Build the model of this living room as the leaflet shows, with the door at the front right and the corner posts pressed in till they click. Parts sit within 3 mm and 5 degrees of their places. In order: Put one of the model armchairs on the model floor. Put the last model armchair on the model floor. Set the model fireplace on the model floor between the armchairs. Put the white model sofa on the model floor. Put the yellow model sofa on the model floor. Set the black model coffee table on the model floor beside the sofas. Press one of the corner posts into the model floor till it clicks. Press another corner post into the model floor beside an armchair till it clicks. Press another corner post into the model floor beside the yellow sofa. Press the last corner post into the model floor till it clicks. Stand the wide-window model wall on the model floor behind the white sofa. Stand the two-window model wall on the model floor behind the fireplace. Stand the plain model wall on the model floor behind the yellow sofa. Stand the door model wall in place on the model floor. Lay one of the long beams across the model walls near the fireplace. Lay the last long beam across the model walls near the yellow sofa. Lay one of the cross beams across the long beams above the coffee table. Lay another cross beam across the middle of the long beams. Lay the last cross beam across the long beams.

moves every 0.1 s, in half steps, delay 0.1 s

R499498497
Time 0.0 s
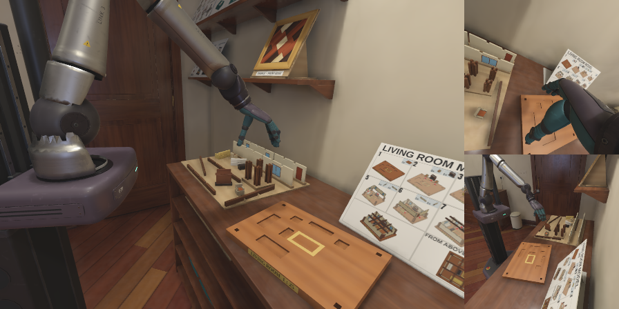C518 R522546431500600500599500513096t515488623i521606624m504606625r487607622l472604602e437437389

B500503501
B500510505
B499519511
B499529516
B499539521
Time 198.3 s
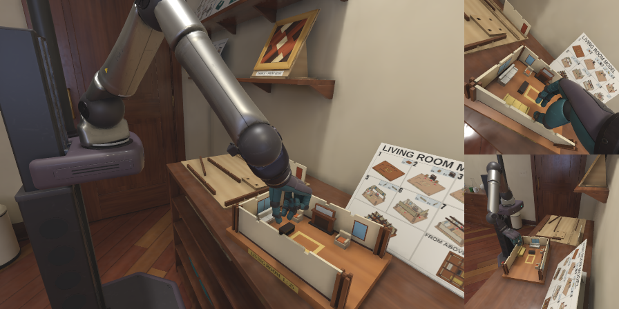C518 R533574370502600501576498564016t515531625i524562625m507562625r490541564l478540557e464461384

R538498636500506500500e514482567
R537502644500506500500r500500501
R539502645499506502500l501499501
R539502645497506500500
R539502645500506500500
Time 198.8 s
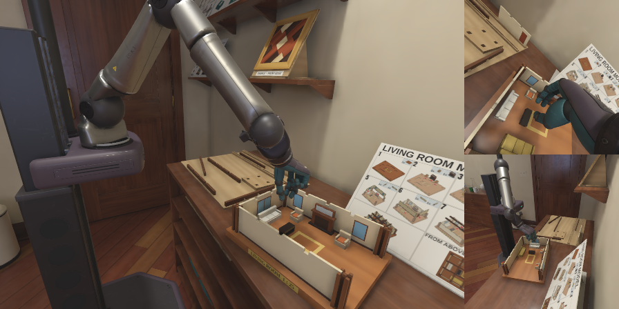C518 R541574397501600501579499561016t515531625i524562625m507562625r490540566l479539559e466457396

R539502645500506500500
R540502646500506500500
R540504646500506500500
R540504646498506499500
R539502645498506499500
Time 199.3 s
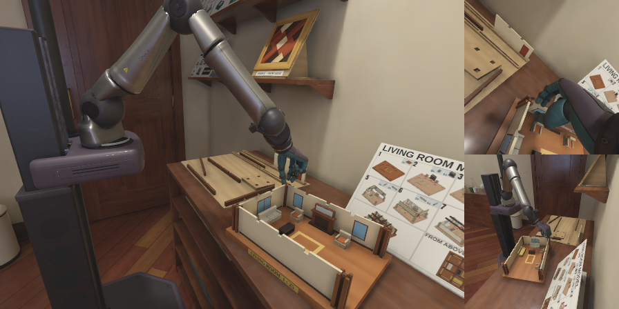C518 R549575426500600500582499558016t515531625i524562625m507562625r490540566l479539560e469458410

R539502645500506500500
R539502645500506500500e514526608
R542502645500508500500e513534617
R540502646e506538622
R540502646500506497500e501546625
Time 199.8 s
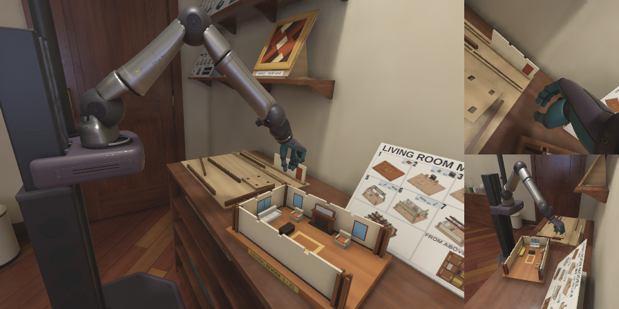C518 R556576452500600500584500555016t515531625i524562625m507562625r490540566l479539560e473462429

R539502645500506497500
R540502646500506500500
R540502643500506500500
R540502641500506500500
R537502634500506500500
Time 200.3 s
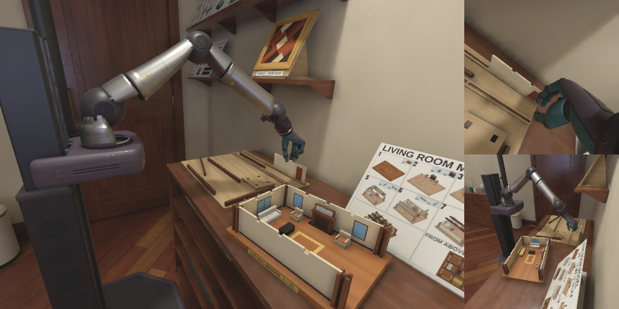C518 R565577480500600500586500551016t515531625i524562625m507562625r490540566l479539560e472473453

R531504619501506498500
R525508598
R516514564
R508516535500502500500
R503514512
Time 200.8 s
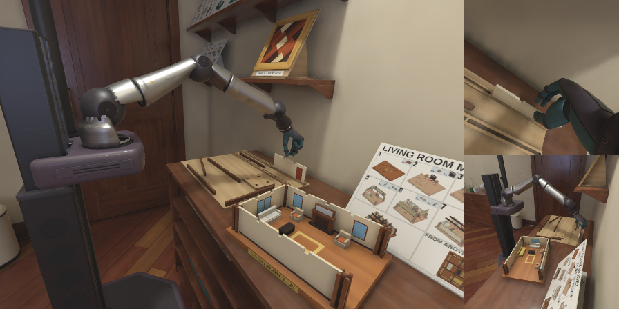C518 R571578503500600500588500548016t515531625i524562625m507562625r490540566l479539560e471488468

hold
hold
hold
R500500497
hold
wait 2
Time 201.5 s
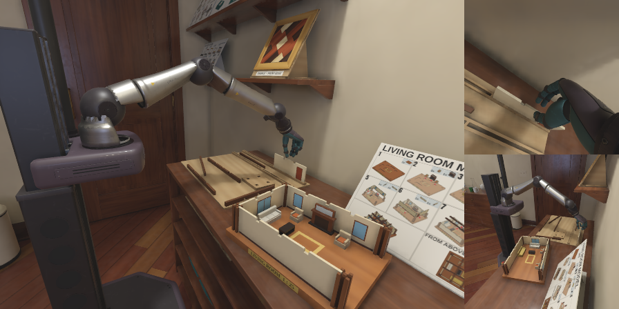C518 R571581505500600500588500548016t515531625i524562625m507562625r490540566l479539560e471490469

hold
hold
R498498496
R499498494
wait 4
R500508497
R500520497
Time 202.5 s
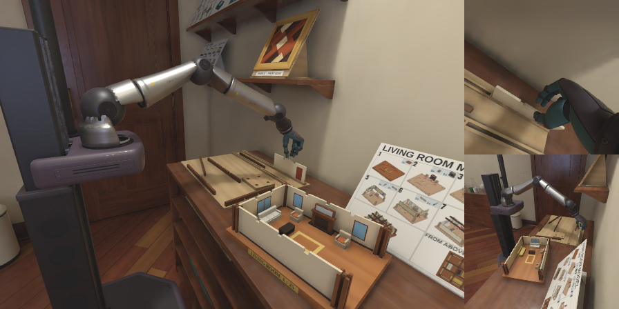C518 R572581504500600500588500548016t515531625i524562625m507562625r490540566l479539560e471490469

R500534497501502498500
R500542497t500506500i500495500m500495500
R500538497
R500532497t500506500i500495500m500495500
R500518497t500505500i500494500m500495500
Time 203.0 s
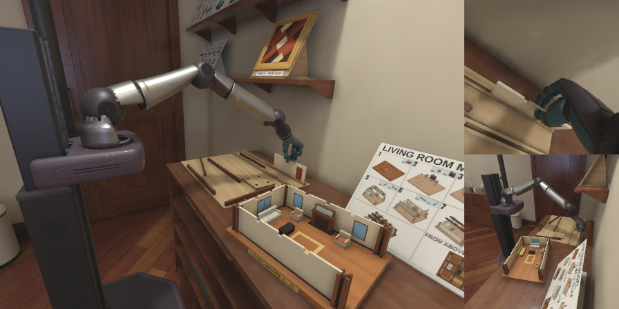C518 R572587504500600500588500547007t515536625i524558625m507558625r490540566l479539560e473494469

Rt500505500i500495500m500495500
Rt500501500m500499500
Rt501507497i499498498m499498498r500500499
Rt501513495i498496498m499496497r500500497l500500498
R498498499t502517493i498494497m499494496
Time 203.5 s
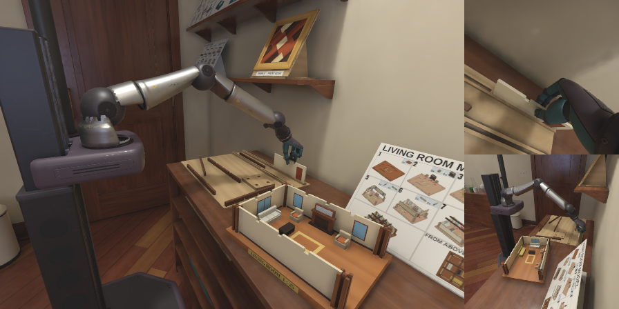C518 R572589504500600500588500547002t515538625i524555625m506555625r490540566l479539559e473495469

R498486499t502515494m500493497r500500497l501500497
R500468497t502514495i499492497r500500497
R499436494l501501497e486470504
R498410486500502500500r500500497
R497400462500510500500
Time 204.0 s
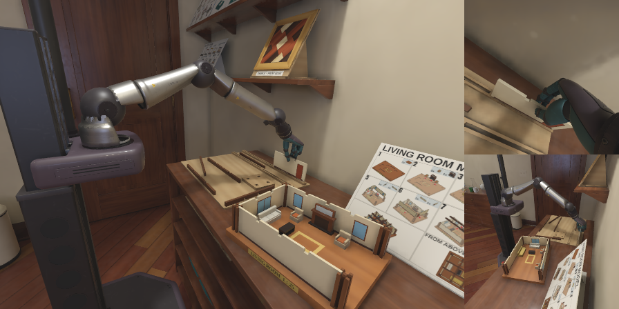C518 R572584504500600500588500547001t515539624i524555625m507555625r490540561l479539555e472493469

R495404432500518500500i498493498r500500497l500500498
R494418401500528500500
R494434378500534500500
R494448363500538500500r499501498l500501498
R491458356500540500500e480454484
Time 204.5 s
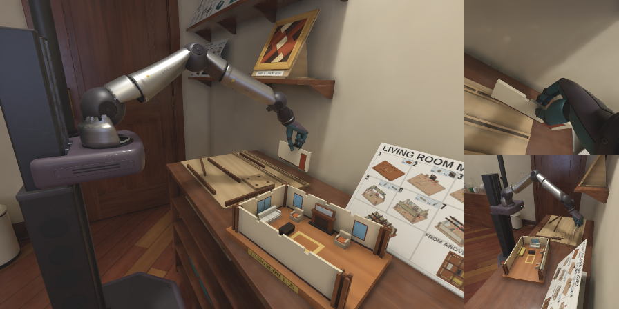C518 R571567488501600500594499533001t515539624i524555626m507555625r491540558l479540553e467479467

R492462351499542502500
R491466350499542502500
R492466349500542500500i498493497r500502499l500501499
R492468349500542500500
R492466349500542500500
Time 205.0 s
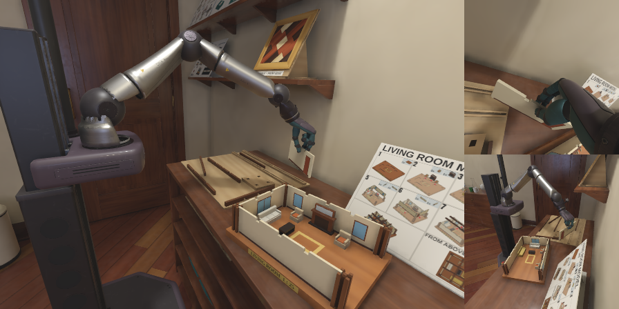C518 R570560459500600500600500505001t515539624i524555626m507555625r490542556l478541551e464471463

R491468350500542500500e503492490
R491468350500542500500e506498489
R491468350500542500500
R491468350499542502500
R493466350499542502500
